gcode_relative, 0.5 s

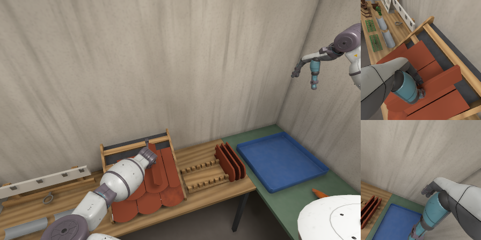R 722 -381 765, 0 0 -100, 100 0 0, 119, tips 21 -14 152, 30 130 154, 6 130 155. L 720 458 287, 48 -45 -75, -10 -88 47, 6, tips 21 -46 152, 29 -72 154, 6 -73 154. Base. Camera -31 324 1182, 79 -7 -61, -13 -99 -5

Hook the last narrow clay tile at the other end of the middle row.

T2 G91 G1 X-15.3 Y117.4 Z-8.8 A-4.4 B-0.9 C-2.4 S0.0
